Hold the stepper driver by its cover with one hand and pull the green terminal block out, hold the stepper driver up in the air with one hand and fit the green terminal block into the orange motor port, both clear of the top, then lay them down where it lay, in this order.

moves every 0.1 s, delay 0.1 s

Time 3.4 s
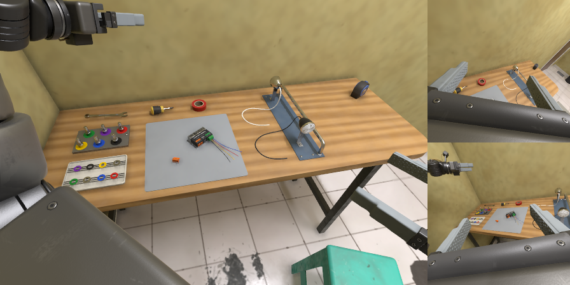C547 R560567301439507579579509560110e642591207 L451541384549529582587488452110e440468317

hold
L502504501497500500500e502499499
L505511503493500500500e505498498
L510519505489500500500e509498497
L512526506485500500500e515500501
L514530507481500501500e527503508
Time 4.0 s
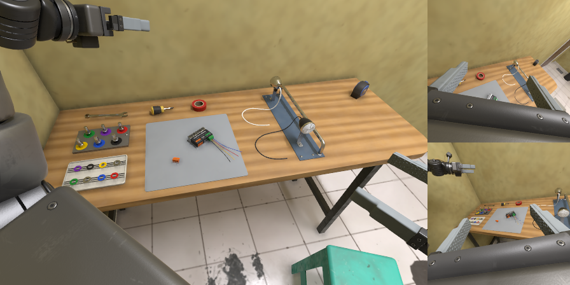C547 R560567301439507579579509560110e642591207 L454546386550537578587482453110e442467317

L515533507480499501500
L515535507479497502500
L515536508479496502500
L513534508480495503500
L512534507481493503500e546523518
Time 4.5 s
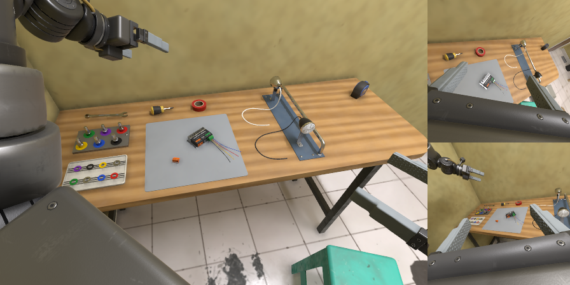C547 R560567301439507579579509560110e642591207 L461563390546563562589470465110e458472324

L511534507482492504500
L511535508482490505500
L512536508483489505500
L511535508484488506500
L512535507485487506500
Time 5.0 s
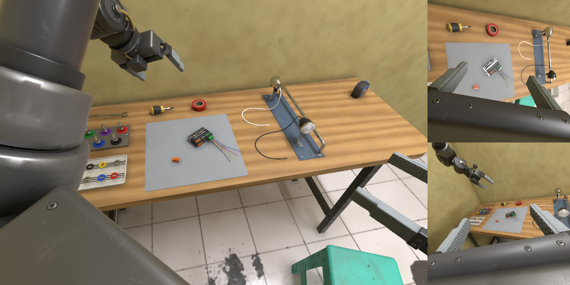C547 R560567301439507579579509560110e642591207 L466580393532583546594469489110e480484331

L512534507487485507500
L514535507489484507500e535529503
L516536507490484508500e533529502
L517536506492483507500e532531500
L518537505493482508500e533533498
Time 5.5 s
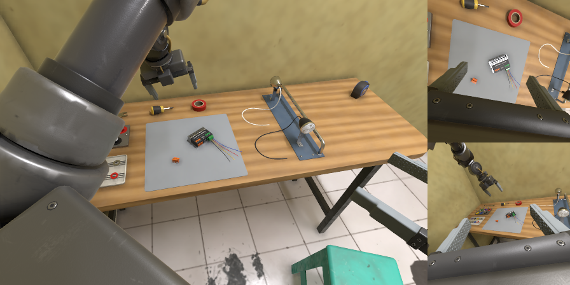C547 R560567301439507579579509560110e642591207 L473598397512594533596481519110e497498334

L520537503495482507500
L522537502496482507500
L523539500498481507500
L525539499499481506500
L524536498500483505500
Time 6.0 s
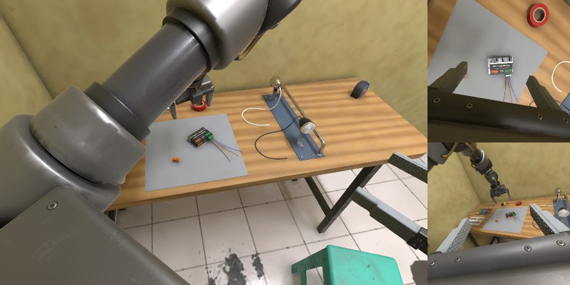C547 R560567301439507579579509560110e642591207 L484617398491596526587495550110e512515333

L521531497501485505500
L517525497501488504500
L512518498501491503500
L507510499500495501500
L503505499
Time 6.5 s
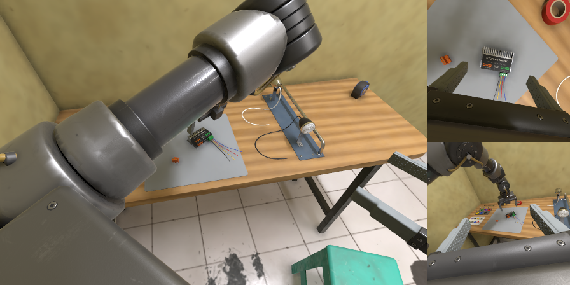C547 R560567301439507579579509560110e642591207 L492630397479595523574500567110e520527330

hold
hold
hold
L498507501
L496516502500499500500
L493528503
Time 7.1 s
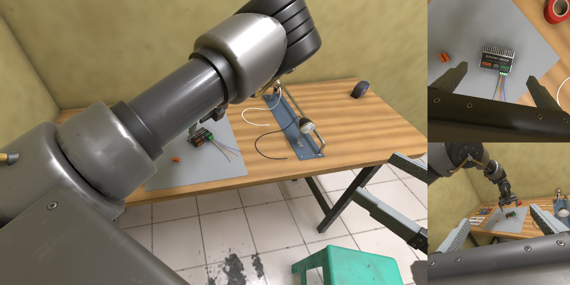C547 R560567301439507579579509560110e642591207 L493631397479595523574500568110e520529331

L492533504
L492532505
L493526505
L495517504
L498510502
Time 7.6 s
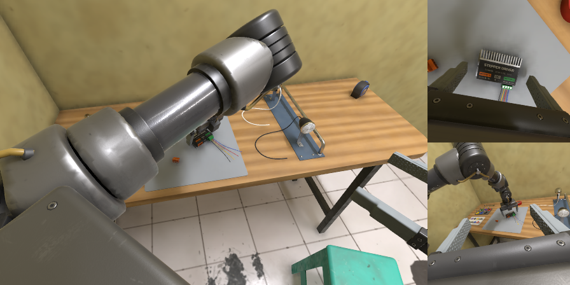C547 R560567301439507579579509560110e642591207 L489645399478595523573500568110e518539336

L499505501
L500502500
hold
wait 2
R500500500500500500460 L500500500500500500460
R500500500500500500460 L500500500500500500460
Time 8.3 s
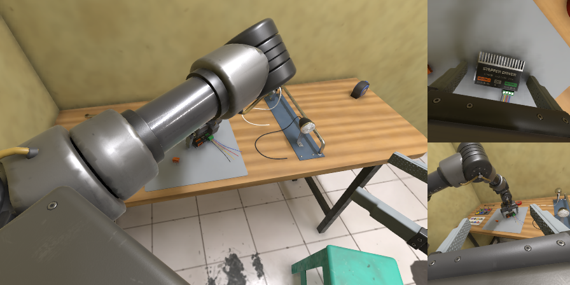C547 R560567301439507579579509560110e642591207 L489648400478595523573500568110e517542337

R500500500500500500460 L500500500500500500460
R500500500500500500460 L499500500500500500460
R500500500500500500465 L499500500500500500460
L500500500500500500460
L500500500500500500490
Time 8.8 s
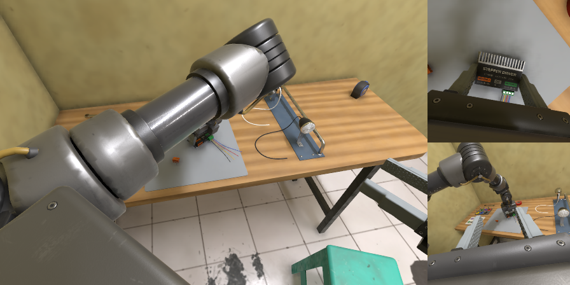C547 R560567301439507579579509560055e642591207 L489648400478595523573500568075e517542337

L500500500500500500490
R499500501 L500498500500500500490
R495503507500500498500 L500493500
R490507515499500495500 L500485500e500486498
R485511526498500492500 L501474499500500499500e500477496
R481514533498500490500 L504466497500500497500e499469494
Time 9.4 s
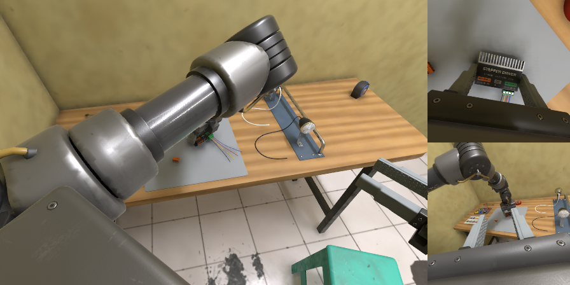C547 R559569304439509579580507560045e641592212 L489646400478595523573500568075e517540337

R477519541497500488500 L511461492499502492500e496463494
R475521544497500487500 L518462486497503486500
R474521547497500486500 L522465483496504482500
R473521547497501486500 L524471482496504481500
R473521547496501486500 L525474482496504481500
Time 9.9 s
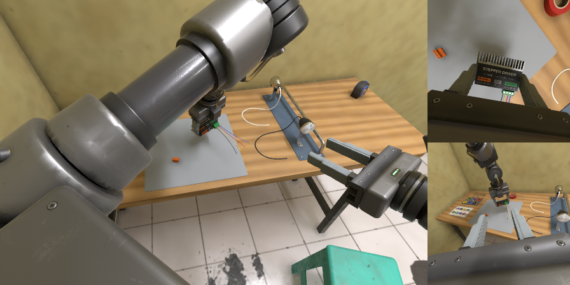C547 R548577324442524578579494561045e633591238 L495629395495598521575490566075e515522334

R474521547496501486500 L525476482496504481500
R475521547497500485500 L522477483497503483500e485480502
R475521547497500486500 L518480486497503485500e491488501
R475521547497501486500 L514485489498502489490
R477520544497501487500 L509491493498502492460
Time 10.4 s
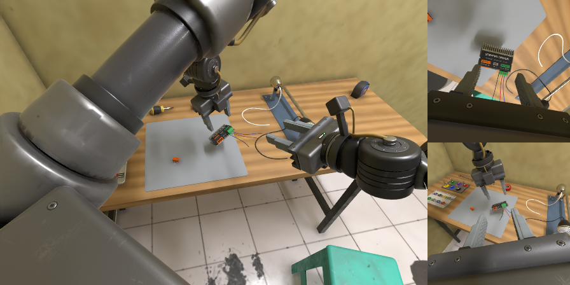C547 R535588347450541576576479561045e618585263 L506617387524596515573472562065e509510334

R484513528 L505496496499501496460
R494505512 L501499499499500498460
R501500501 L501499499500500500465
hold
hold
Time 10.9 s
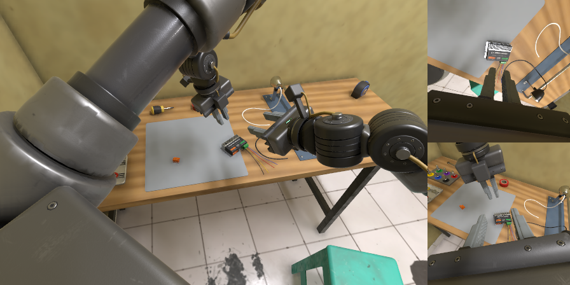C547 R529593359456548575574472562045e608581272 L509615385532594513571467562006e507509334

hold
R503496495 L501503501500500502540
R507492488 L504506501500500503540
R512488481 L507510500500499505540
R513487478 L508513501500499507540
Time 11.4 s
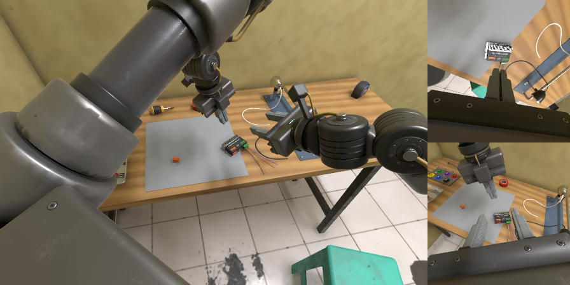C547 R530592357456548576574472561045e610581271 L509616385529595513572469562009e509510333

R511488482 L509516502500498509540
R506492488 L510518503500498511540
R503497494 L512521503500498512540
R501499498 L513523503500498513538
L514524503500498514500
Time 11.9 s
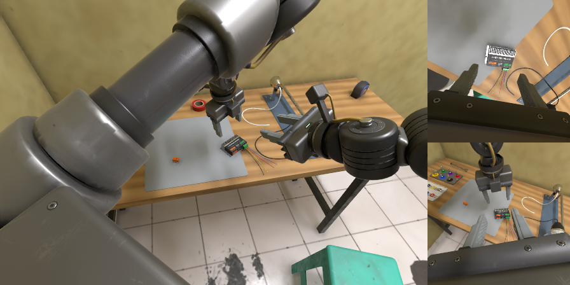C547 R534587349456548576574472561045e615578268 L514624387514598514574481564081e517518329

L513525503499498514500
L512527503499499513500
L509530503500499511500
L505530503501499507500
L501528503
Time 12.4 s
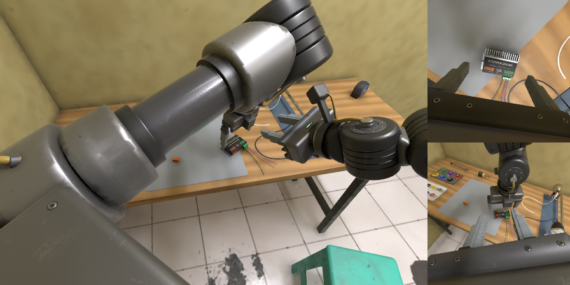C547 R534587349456548576574472561045e615578268 L520637388491599513575498566104e524531327

L498522503
L497518503500500500500
L498513502
L499508501
L500503500
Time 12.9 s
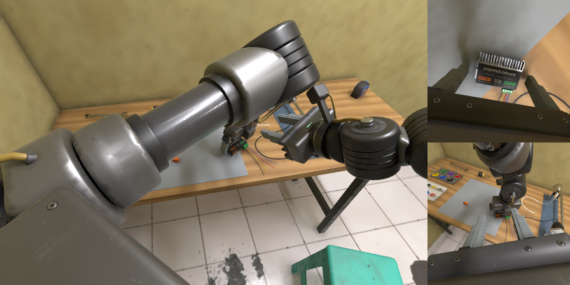C547 R534587349456548576574472561045e615578268 L520648389488599513575500567104e524540330

L500501500
hold
hold
L499500500500500500460
L499500500500500500460
L500500500500500500460
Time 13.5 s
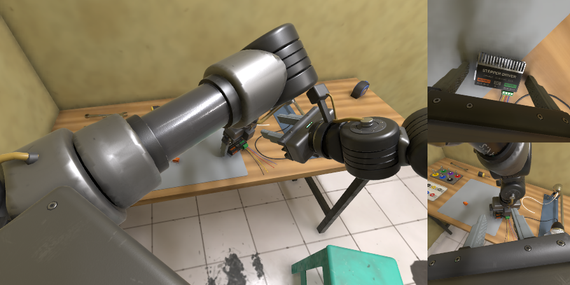C547 R534587349456548576574472561045e615578268 L519649390489599513575500567104e523541330

L500500500500500500460
L500500500500500500460
L500499500500500500460
L500499500500500500490
L500500500500500500490
R499501503500499500500 L500496500500500500490
R498505508501498500500 L500489499
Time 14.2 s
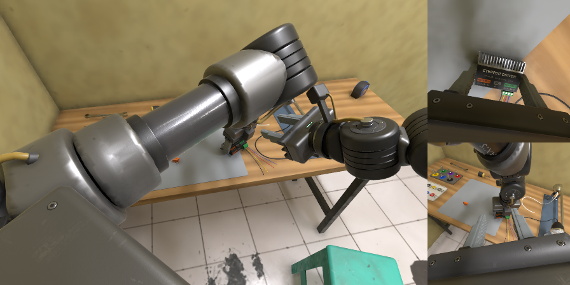C547 R534587349456548575574472561045e615578268 L519649390488599513575500567074e523541330

R496511515502497500500 L500478499500500499500
R495517520503496501500 L499467499500500498500
R493520525503495501500 L495459498500500494500
R491523530503494501500 L490456495500499487500e488456500
R487523533503495500500 L486459493500499482500
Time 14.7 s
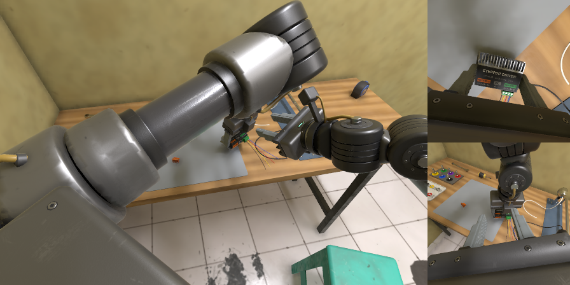C547 R532593357451546574570471565045e611583268 L519637389492599513575497566074e523532328

R484524534503496500500 L484464493500499480500
R483521531502497500500 L485470493499499481500
R484517526 L487474494499499483500
R486512520 L490479494499500486500
R489508514 L493484495500500489500
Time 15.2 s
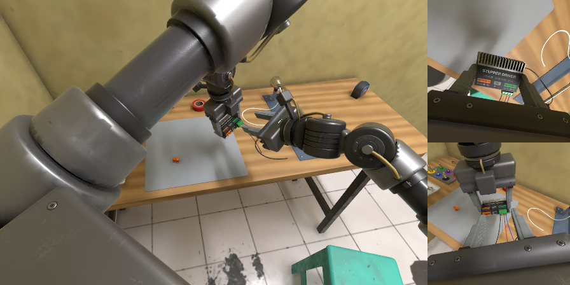C547 R525604373446543572566468568045e601587274 L512620386522597513569475568074e513514332

R494505508 L495490497500500493500e491495505
Le497500502
hold
L501499500
hold
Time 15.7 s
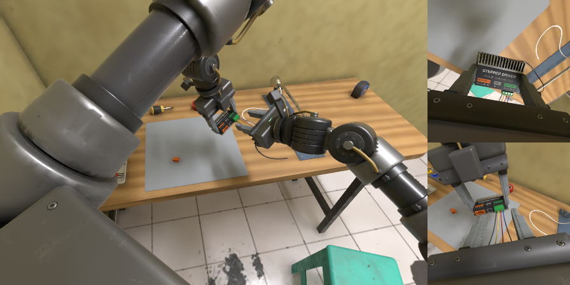C547 R522606377446543572566468568045e596587276 L510616385532594513566468568074e508510334

hold
hold
hold
R497502505
R492505510
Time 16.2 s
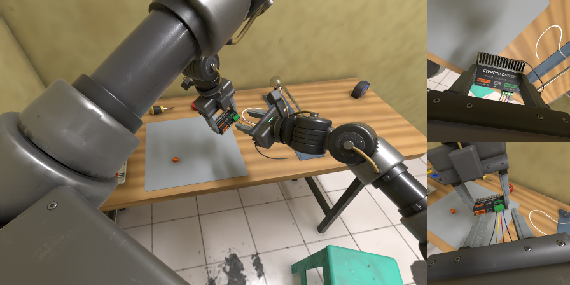C547 R522606377446543572566468568045e596587276 L510616385532594513566468568074e508510334

R488508515
R486509517
R490507514501501500500
R494504508
hold
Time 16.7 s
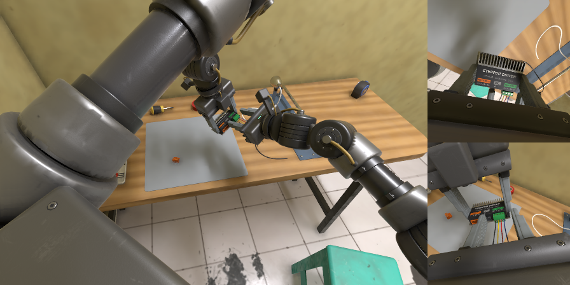C547 R517610384446543573566468568045e589586280 L510616385532594513566468568074e508510334

R500500500500500500500
hold
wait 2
R500499499500500500460
R500499499500500500460
R500499500500500500460
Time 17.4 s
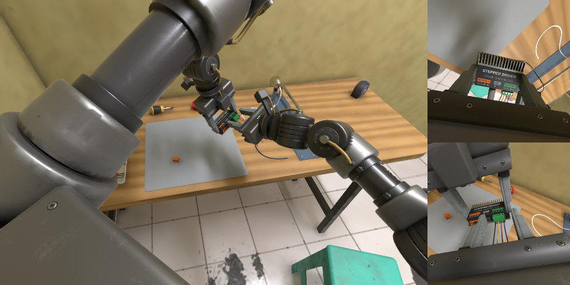C547 R517610384446543573566468568045e588586280 L510616385532594513566468568074e508510334

R500500500500500500464
hold
hold
R501500499
R502500498
R503500496500501499500
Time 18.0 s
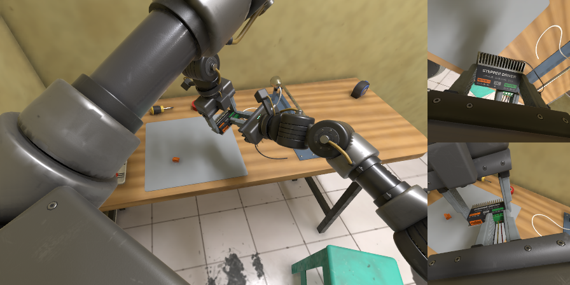C547 R517610384446543573566468568019e588586281 L510616385532594513566468568074e508510334

R504499495
R505499495500501499500
R505499495
R505500494499501499500
R506499494
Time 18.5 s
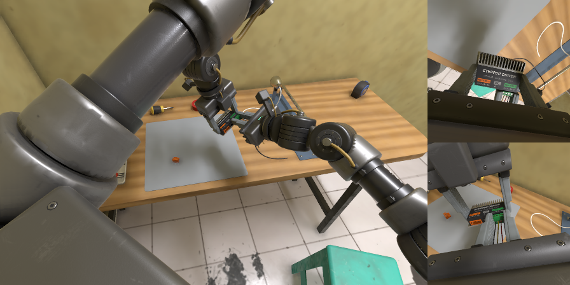C547 R518610383448543574567467567019e589587280 L511616384533594512567468567074e508510334

R506499494
R506499494
R507498492500500500500
R508496491500499500500
R507496489
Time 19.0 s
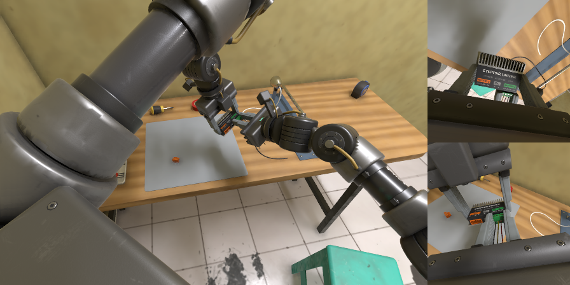C547 R519610382448542574567467566019e590587279 L512616383534593511568468566075e508510334

R503497486499499500500
R495501485
R486505485500499501500e498513494
R482508487
R481508490
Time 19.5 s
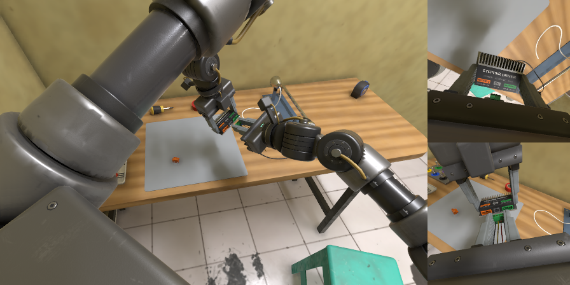C547 R517610375446543573566468568019e593590276 L510616385532594513566468568074e508510334

R484507495
R490505499
R494503502
R497501502
R498500502
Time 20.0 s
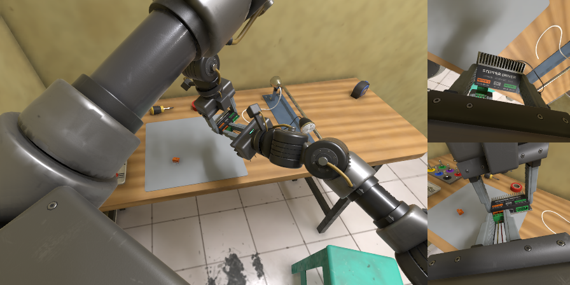C547 R511613374446543573566468568019e590593276 L510616385532594513566468568074e508510334

hold
hold
hold
R500500500500501499500
R499500500500502499500
R498500501
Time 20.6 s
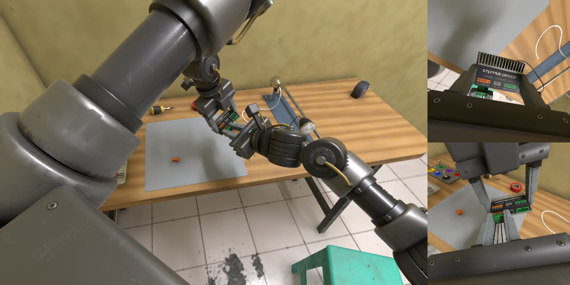C547 R511613374447543573567468567019e589593276 L510616385532594513566468568074e508510334

R498501501
R498501502
R497501503501500501500
R496501504
R495501505501500501500
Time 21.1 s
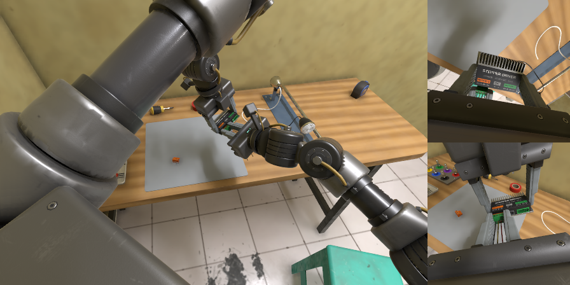C547 R510613375448542574568468566019e588593277 L510616385532594513566468568074e508510334

R495501505
R495501505501500501500
R495501505
R495501505502500501500
R495500505
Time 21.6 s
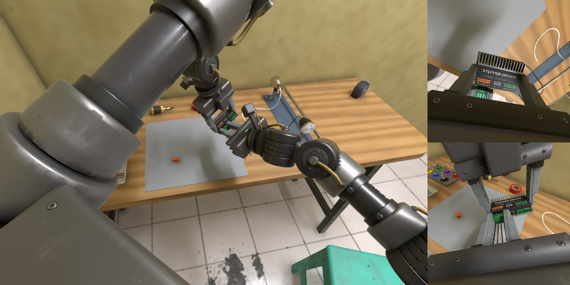C547 R509614377448542574568468566019e587594277 L509616386531594515567468567074e508511334

R495500505
R494500506
R494501506
R494501506
R494501506
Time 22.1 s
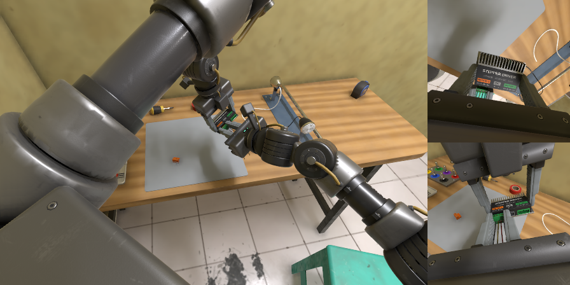C547 R508614377448541575568467566019e586594277 L509616387530594515567467567075e508511334

R494501506
R493501506
R493501507
hold
R497500502500500500500
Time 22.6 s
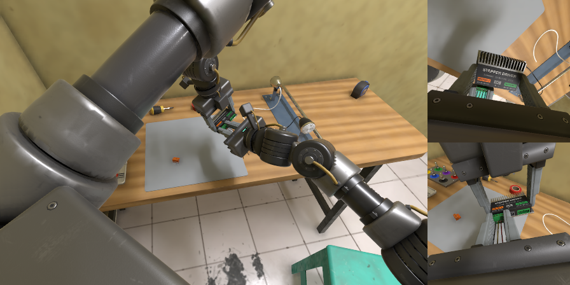C547 R508614378448541575568467566019e585594278 L508616387530594516567467567075e508511334

R501499498
R503498496499500499500
R504498495499499499500
R503498496499499499500
R502499497
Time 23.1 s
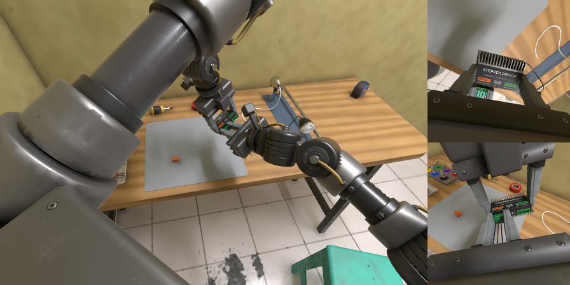C547 R510614376448543574567468567019e587593278 L510616385532594513566468568074e508510334

hold
hold
R500500500503499503500
R499500501505497505500
R498501502504498504500
R497500503502499502500
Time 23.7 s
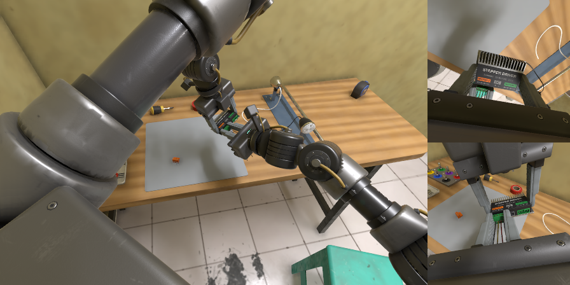C547 R510614376445539574567468567019e588595276 L510616385532594513566468568074e508510334

R496500504501500501500
R496500504501500501500
R496500504502500502500
R496500504503500502500
R496500503502500502500
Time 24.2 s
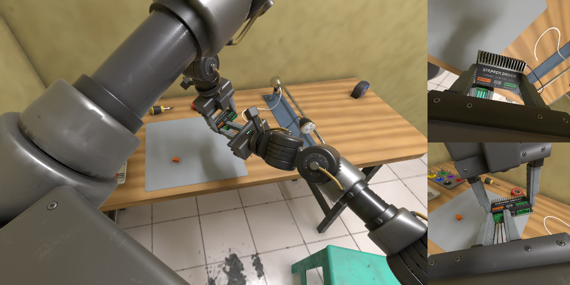C547 R509614377443536574567468567019e587596276 L509616386531594514567468567074e508510334

R496500503
R495500504499501499500
R495500504498501497500
R495500504498501498500
R495500504
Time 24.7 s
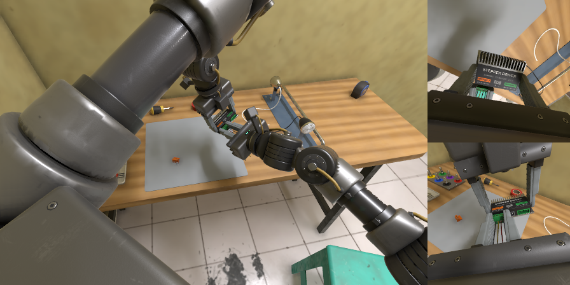C547 R509614377444536575568467566019e587595276 L509616386531594515567468567074e508511334

R495500504502499502500
R495500505504498504500
hold
R495500505
R494500505499501499500
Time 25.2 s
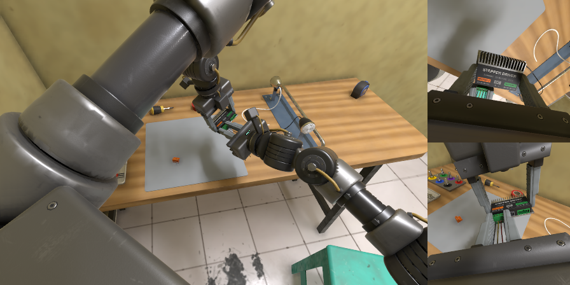C547 R508614378443534575568468566019e587596276 L509616387530594515567468567074e508511334

R494500505498502497500
R494500506
R494500506
R494501506501500502500
R494501506502499502500
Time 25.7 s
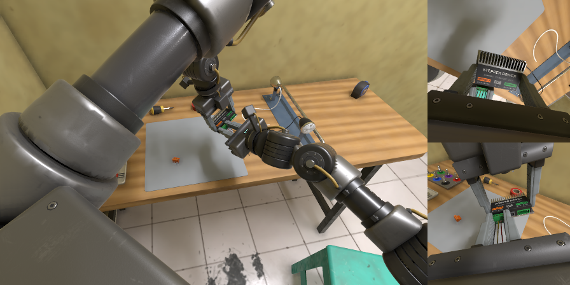C547 R508614378445537575568467566019e586595277 L508616387530594516567467567074e508511334

R494501506502499502500
R494500505
R494500505
hold
R497500502500500499500
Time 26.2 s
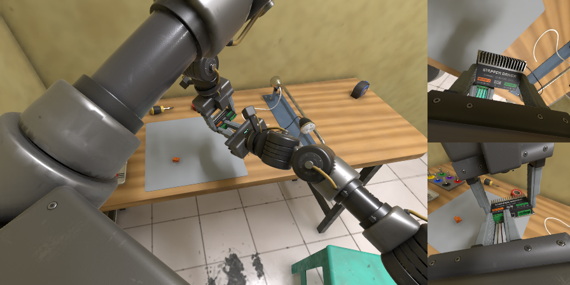C547 R508615379444535575568468566019e585595277 L508616387530594515567468567074e508511334

R501499498498500498500e500499500
R504499495498500498500
R505499494498500499500
R504499495
R503499497499500499500
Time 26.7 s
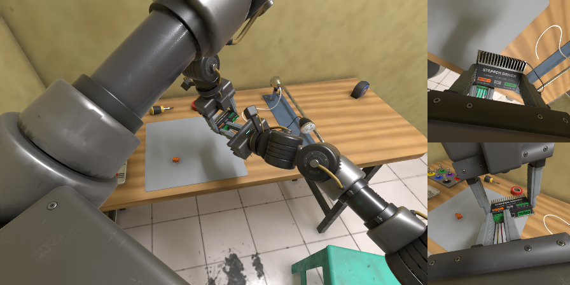C547 R509614377445539574567468567019e587595276 L510616385532594513566468568074e508510334

hold
hold
R500500500500500500500
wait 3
R500500500
hold
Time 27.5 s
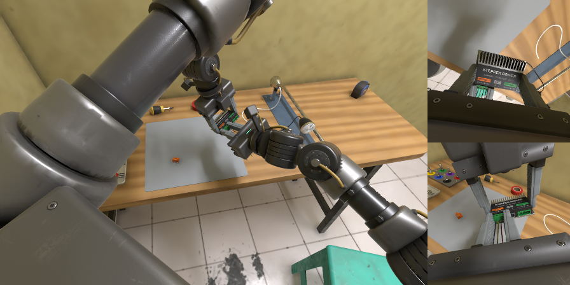C547 R509614377445539574567468567019e587595276 L510616385532594513566468568074e508510334

hold
hold
R500499499500500500521
hold
hold
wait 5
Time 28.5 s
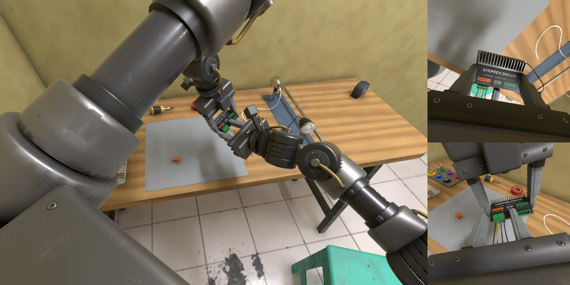C547 R509614376445539574567468567040e587595276 L510616385532594513566468568074e508510334

hold
R504498496
R509495489
R515492481 L499501500500500501500
R518489474 L497503501500500502500
R521487467 L494507504499500504500
